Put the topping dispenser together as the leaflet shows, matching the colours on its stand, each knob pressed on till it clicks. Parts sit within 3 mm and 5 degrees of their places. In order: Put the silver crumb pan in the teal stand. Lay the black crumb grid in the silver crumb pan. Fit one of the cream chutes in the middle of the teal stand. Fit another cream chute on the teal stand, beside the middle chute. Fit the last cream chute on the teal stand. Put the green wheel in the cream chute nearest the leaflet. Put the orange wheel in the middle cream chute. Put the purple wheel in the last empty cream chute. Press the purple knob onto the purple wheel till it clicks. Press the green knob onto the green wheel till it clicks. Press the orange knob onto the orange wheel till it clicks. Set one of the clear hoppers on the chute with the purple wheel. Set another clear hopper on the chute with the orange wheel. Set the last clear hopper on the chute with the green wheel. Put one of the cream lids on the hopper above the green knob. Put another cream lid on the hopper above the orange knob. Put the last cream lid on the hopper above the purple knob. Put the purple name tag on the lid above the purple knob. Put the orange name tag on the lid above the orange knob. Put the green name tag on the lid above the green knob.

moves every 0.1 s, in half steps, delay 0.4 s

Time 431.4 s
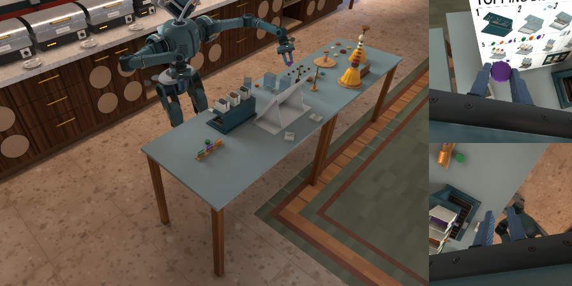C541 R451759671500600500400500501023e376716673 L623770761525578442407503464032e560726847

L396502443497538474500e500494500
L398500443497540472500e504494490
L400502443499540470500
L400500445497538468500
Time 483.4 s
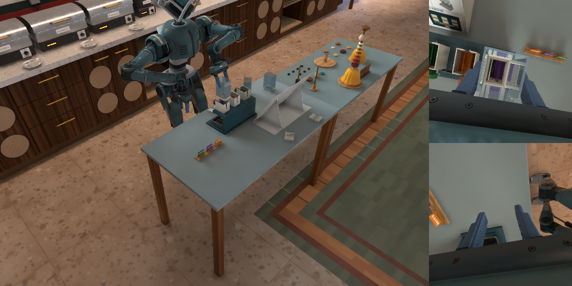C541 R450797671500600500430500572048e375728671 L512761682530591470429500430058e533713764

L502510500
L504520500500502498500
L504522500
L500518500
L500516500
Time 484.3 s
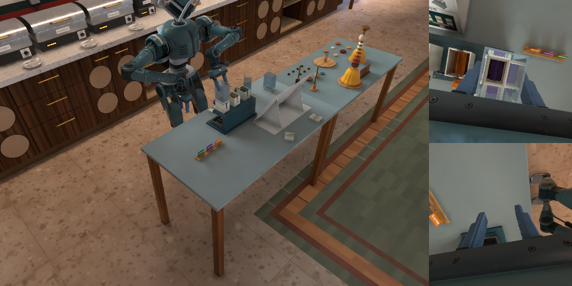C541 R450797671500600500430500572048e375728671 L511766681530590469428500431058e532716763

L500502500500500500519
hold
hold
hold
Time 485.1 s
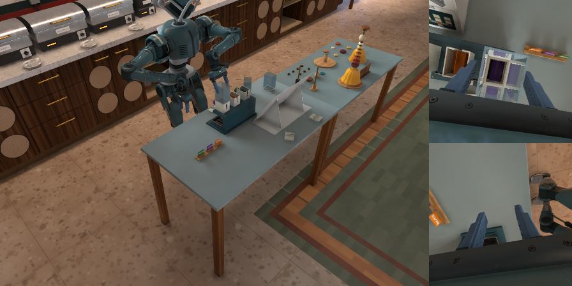C541 R450797671500600500430500572048e375728671 L511768681530590469428500431077e532717763

L485448522e502464512
L495452540502502500500
L508462562506506502500
L529486585510512502500
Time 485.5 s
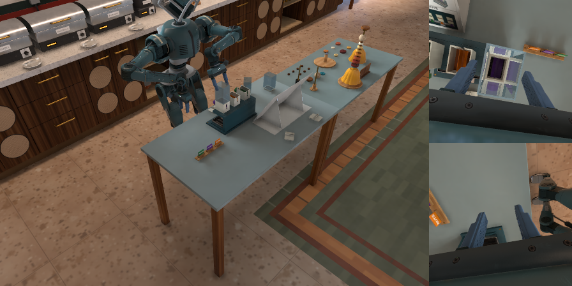C541 R450797671500600500430500572048e375728671 L510763683530590469428500431077e532715763

L547510601512518502500
L555528606514522502500e573512588
L557536606518526503500e565518590
L557540602520528503500e559526594
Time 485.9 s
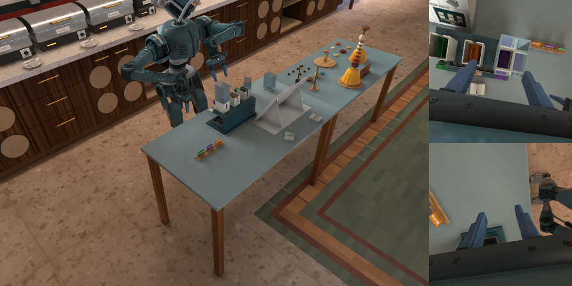C541 R450797671500600500430500572048e375728671 L509754693528591470426501433077e536709768

L559544600518530505500e551530598
L559546598518530505500e543530603
L559546598520532505500e533530601
L557546596518532507500e523534599
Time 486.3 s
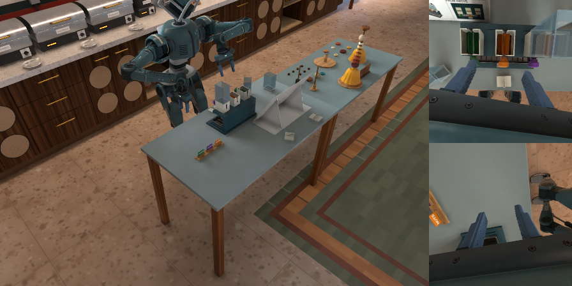C541 R450797671500600500430500572048e375728671 L521760716523594476415507447077e551711786

L557548596516532507500e515532604
L557550594516532507500e507530600
L557552594514530508500e499530600
L557556592512528508500e491524594
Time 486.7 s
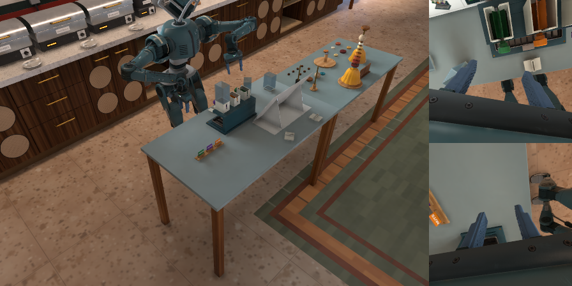C541 R450797671500600500430500572048e375729671 L534769737514598485405509470077e561718808

L555560590510526508500
L551566582508522506500
L544570573508516504500
L530566547506510504500
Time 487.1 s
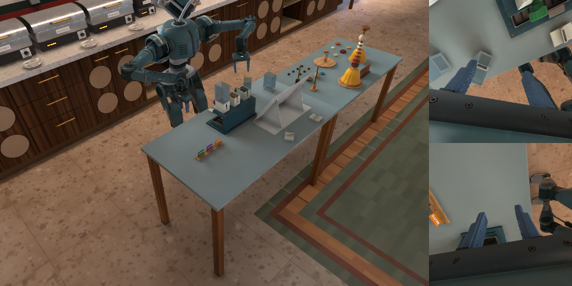C541 R450797671500600500430500572048e375728671 L546780758505600493400505493077e563725831

L515554522502506502500
L504530506
hold
hold
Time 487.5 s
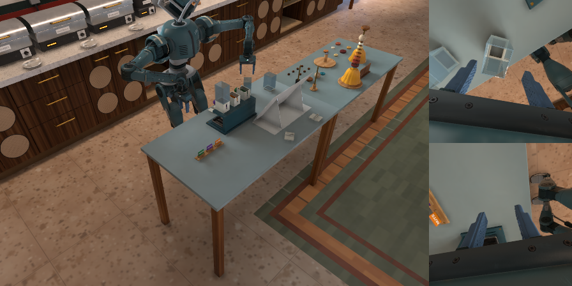C541 R450797671500600500430500572048e375729671 L556795775500600499400500508077e559730848

hold
hold
hold
L500520498
L502542498
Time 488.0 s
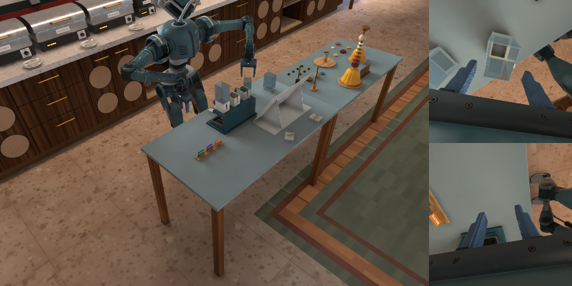C541 R450797671500600500430500572048e375729671 L557801776500600500400500510077e558732850

L502556500
L500558500
L500550500502500498500
L500538500
L500520498500500500500e502502494
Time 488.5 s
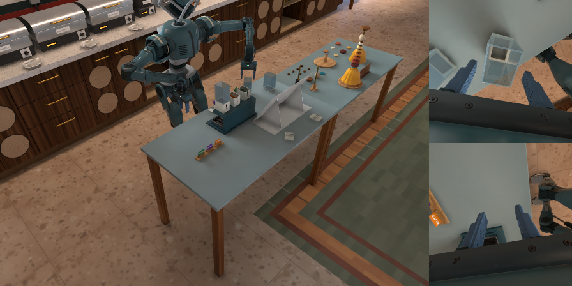C541 R450797671500600500430500572048e375729671 L557806776500600500400500510077e559733849

L500506500e502492498
Le500496500
hold
hold
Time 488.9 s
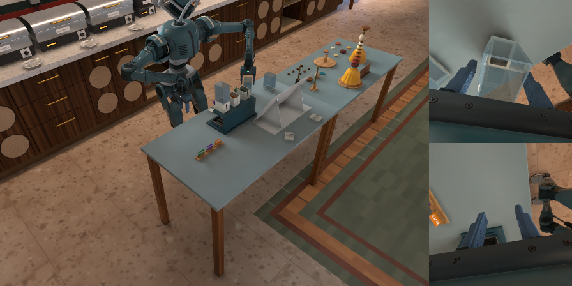C541 R450797671500600500430500572048e375729671 L557816776500600501400500510077e559737847

L500500500500500500478
hold
hold
hold
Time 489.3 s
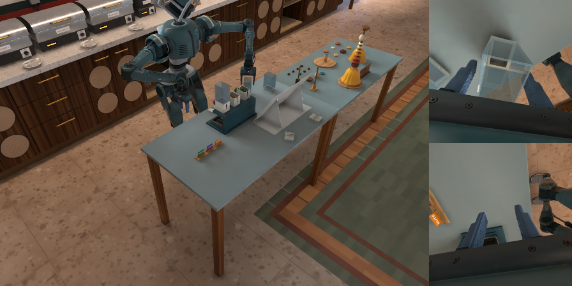C541 R450797671500600500430500572048e375728671 L557816776500600500400500510077e559736846

L500496500
L500472500
L500442498500498500496
L500410496500492500500
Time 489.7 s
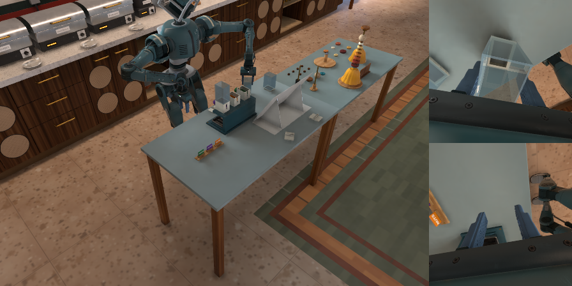C541 R450797671500600500430500572048e375728671 L557816776500600501400500510058e559736846

L498388492500486500500
L494380486500482500500
L491380480500480500500e504462486
L489382470500476500500e507456470
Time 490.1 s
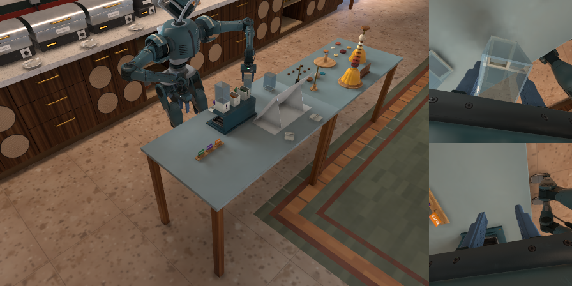C541 R450797671500600500430500572048e375728671 L557808776500600501400500509058e559735848

L485386458500472500500
L478398447502472500500
L472406433500470500500
L467424417500468500500
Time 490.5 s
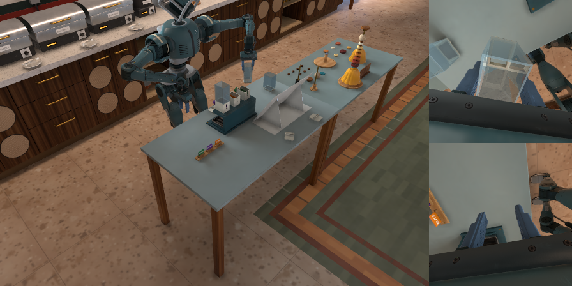C541 R450796671500600500430500572048e375728671 L556782773500600500400500494058e559728848

L463440405500468500500
L459462397500470500500
L457478391500470500500e485470390
L456492389498472500500e477476391
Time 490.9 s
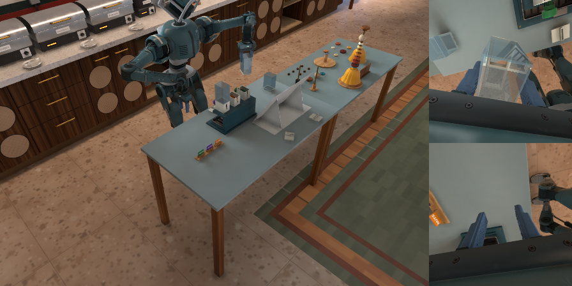C541 R450797671500600500430500572048e375729671 L551760760500600500404500472058e561719835

L454500387498472500500e469488391
L454508387498474500500e459492391
L456514387498476500500
L459522391498480500500
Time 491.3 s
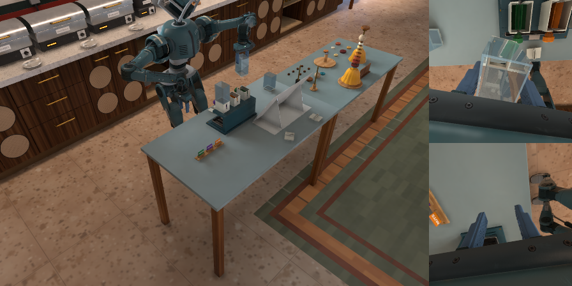C541 R450796671500600500430500572048e375729671 L542753737500600501413500451058e560711811

L463532403500486500500
L476540433500492500500
L489542464498494498500
L498528488
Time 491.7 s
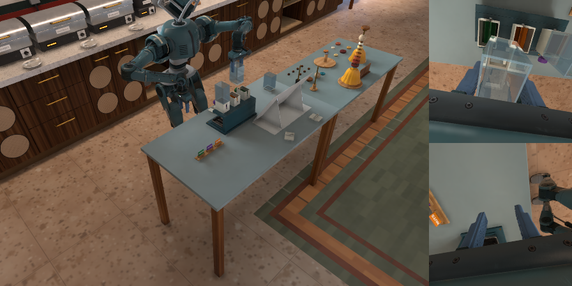C541 R450797671500600500430500572048e375728671 L532754713500600500424500435058e551709787

hold
hold
hold
L502512500
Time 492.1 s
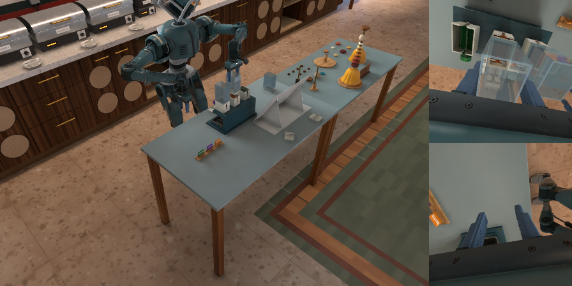C541 R450797671500600500430500572048e375728671 L527762700500600500428500430058e542713773

L502524500
L502526500
L502520500
L500516500e502502504
L500514500
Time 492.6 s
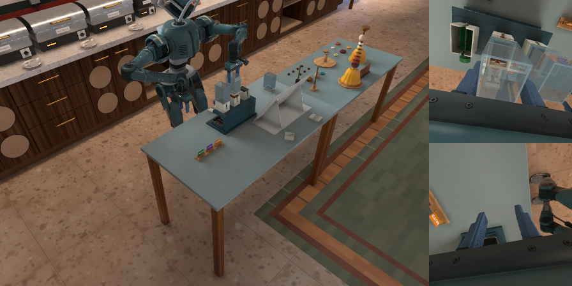C541 R450797671500600500430500572048e375728671 L527764700500600500428500430058e542714773

L500508498
hold
L500502500
hold
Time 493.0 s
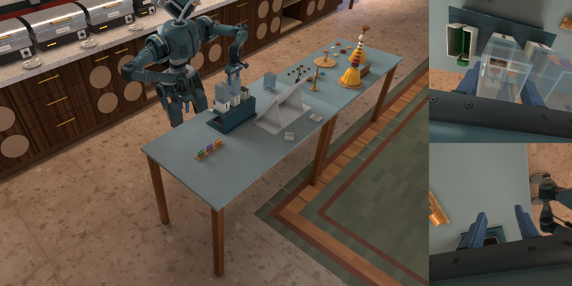C541 R450797671500600500430500572048e375728671 L527769700500600500428500430058e543717773

L500502500500500500519
hold
hold
hold
L500496500
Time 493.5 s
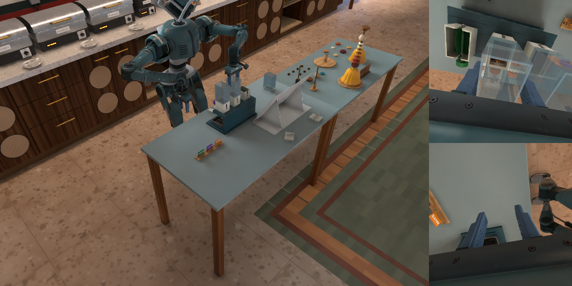C541 R450797671500600500430500572048e375728671 L527769700500600500428500430058e543717773

L500480500
L500460500
L500446500
L502444504
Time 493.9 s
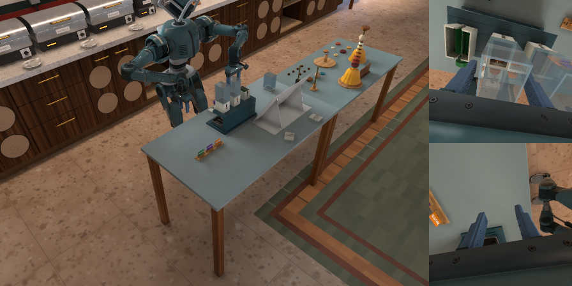C541 R450797671500600500430500572048e375728671 L527770700500600500428500430077e543717773

L519450523
L537462547e530474547
L556484572
L569506588
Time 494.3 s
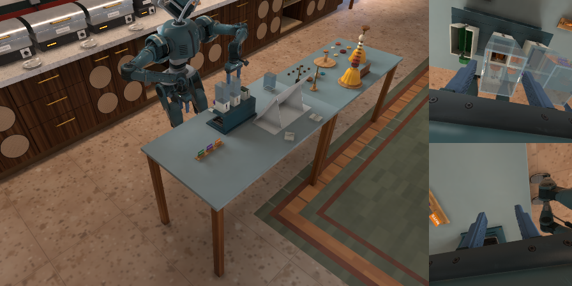C541 R450797671500600500430500572048e375728671 L528762700500600500428500430077e542714773

L575522594
L575528594
L571532592500502500500e537516597
L573534592
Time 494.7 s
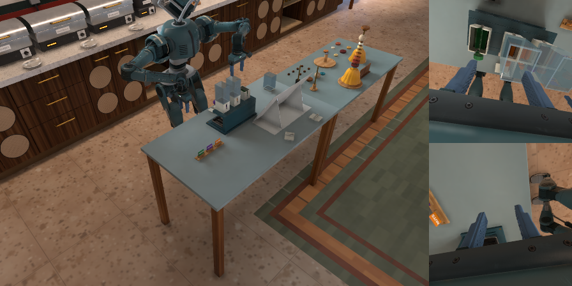C541 R450797671500600500430500572048e375728671 L535754709501600500428500430077e548709782

L573534592
L573538592502502502500
L571540590
L571540590
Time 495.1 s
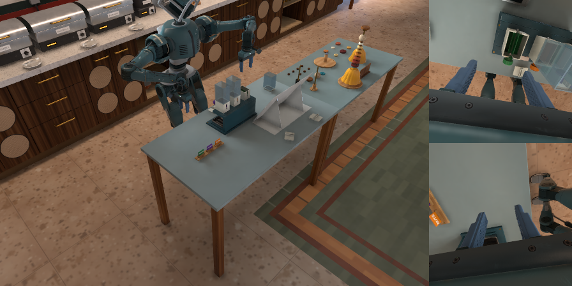C541 R450797671500600500430500572048e375728671 L551760730500600499428500431077e559713804

L571542590e497520580
L571544588500502498500e490514578
L571546588
L569546588
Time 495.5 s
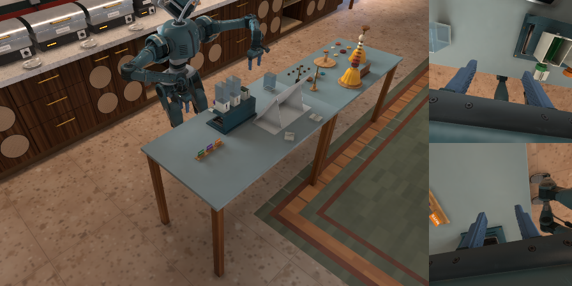C541 R450797671500600500430500572048e375728671 L566768750499600500427499432077e562720824

L569550586
L567556584
L562562578
L552566566
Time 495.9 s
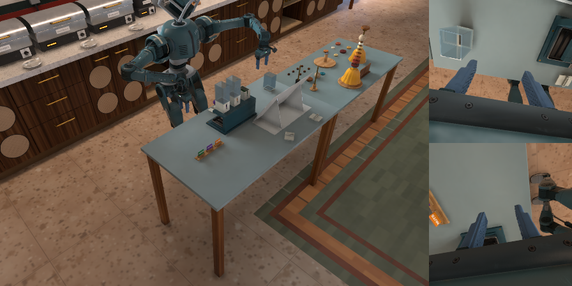C541 R450797671500600500430500572048e375729671 L581778769500600500426500432077e561724841

L533560543
L515550520e500504502
L504530506
hold
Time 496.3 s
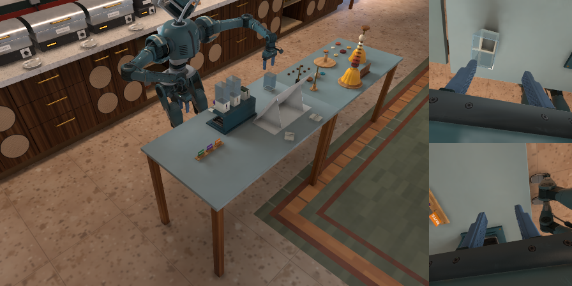C541 R450797671500600500430500572048e375729671 L596790788500600500426500432077e558729852

hold
hold
hold
L500518498500502500500
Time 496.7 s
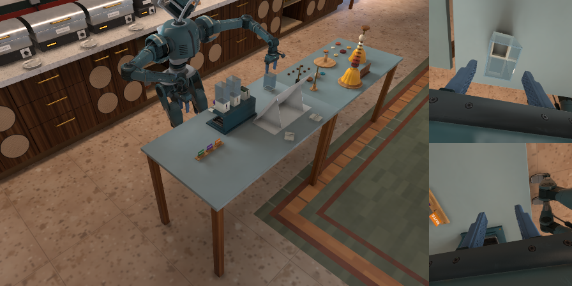C541 R450797671500600500430500572048e375728671 L600800794500600500426500433077e557730853

L500540496
L502556496
L500558498
L500552500
L500540500
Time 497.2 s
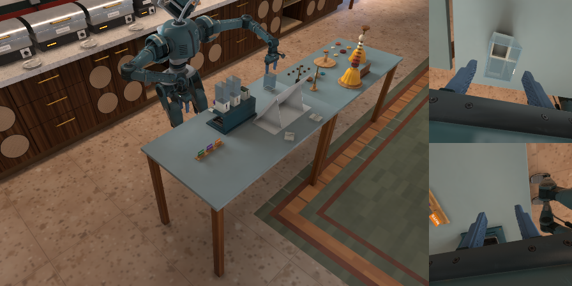C541 R450797671500600500430500572048e375728671 L600802794500600500426500433077e557731853

L500520500
L500506500
hold
hold
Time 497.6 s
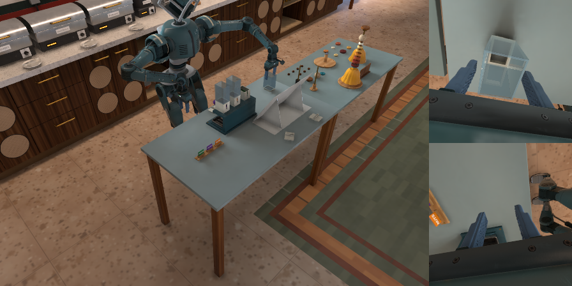C541 R450797671500600500430500572048e375728671 L600814793500600500426500433077e558734850

L500500500500500500478
hold
hold
hold
L498494500
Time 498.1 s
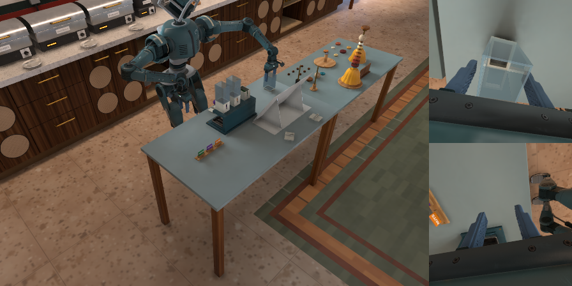C541 R450797671500600500430500572048e375728671 L600816793500600500426500433077e559735849

L498472498
L494444490500500500496
L477422467
L460412445
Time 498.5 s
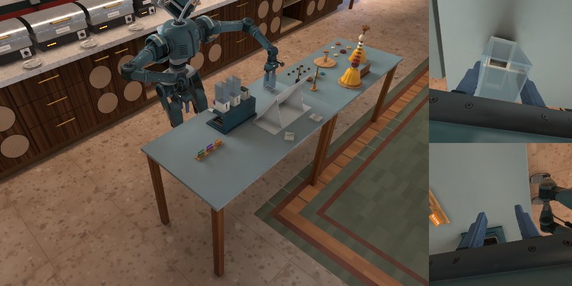C541 R450797671500600500430500572048e375728671 L600816793500600500426500433058e559735849

L448416430e509474478
Re500496502 L441424422e511472464
L439430418500498502500e513474456
L437432418
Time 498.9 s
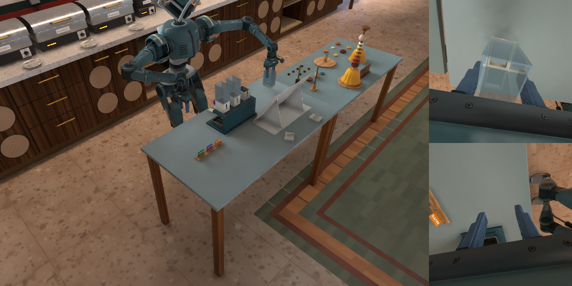C541 R450797671500600500430500572048e375728671 L598806790500600500426500433058e558733851

L435432412
L437438414
L435440412500498500500
L435442412e501470420
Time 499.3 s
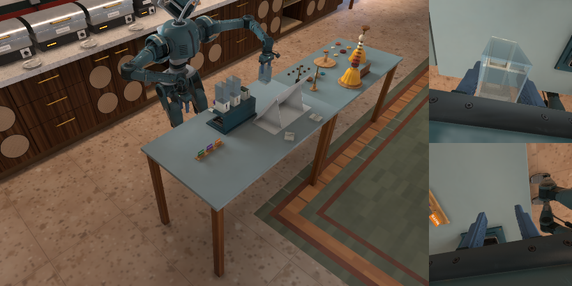C541 R450797671500600500430500572048e375728671 L586789774500600500426500432058e560727843

L433442412e495464416
L435444412e489466414
L433448410498498500500e483470410
L433452408e477474409
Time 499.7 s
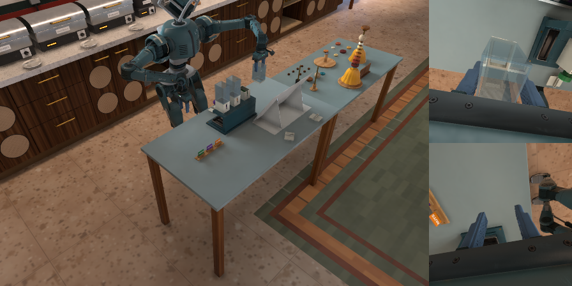C541 R450797671500600500430500572048e375728671 L572775755500600500427500432058e563722829

L435468414e473482411
L441484422e471490419
L460510445e478498443
L481528473
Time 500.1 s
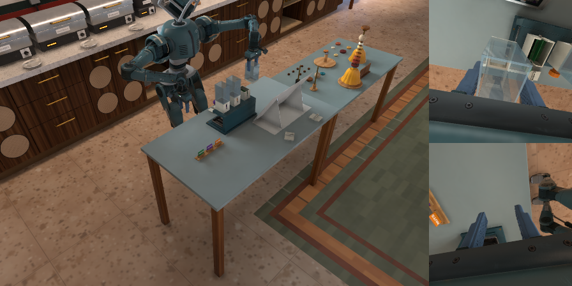C541 R450797671500600500430500572048e375728671 L558763735500600500428500431058e560715810

L494522492
L498508498500500502500
L500500500
hold
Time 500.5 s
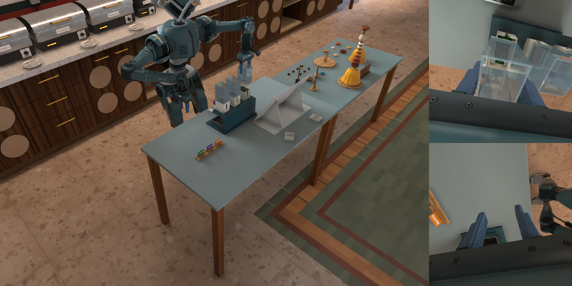C541 R450797671500600500430500572048e375728671 L546760719500600500428500431058e555713793

hold
hold
L502512498500500498500
L502524498500500496500
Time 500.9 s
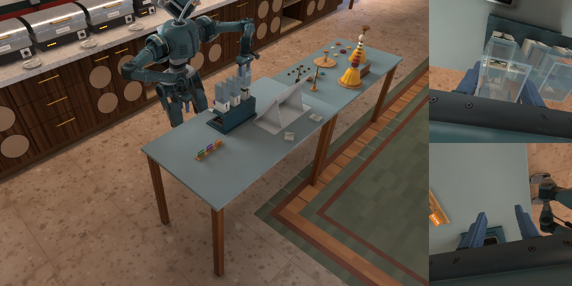C541 R450797671500600500430500572048e375728671 L545763718499600500428499431058e554714792

L500526498
L500520500
L500518500
L500516502
hold
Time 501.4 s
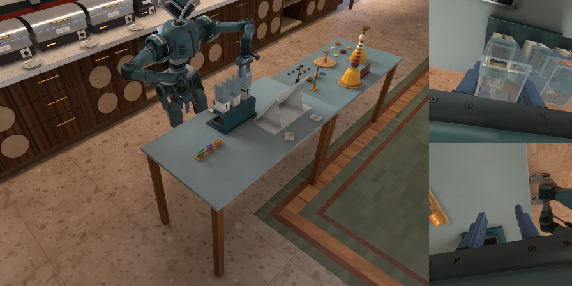C541 R450797671500600500430500572048e375728671 L545765717501600500428500431058e555715791

hold
L500502500500500500515
hold
hold
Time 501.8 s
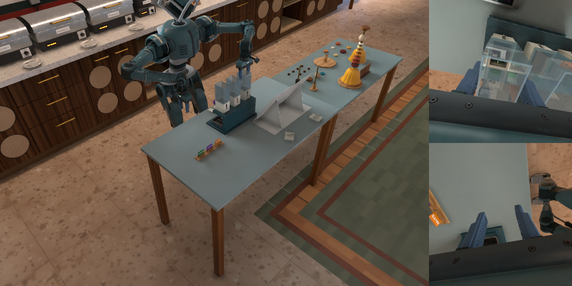C541 R450797671500600500430500572048e375728671 L545769717501600500428501431058e555717792

hold
L500496500
L500478500
L500458500
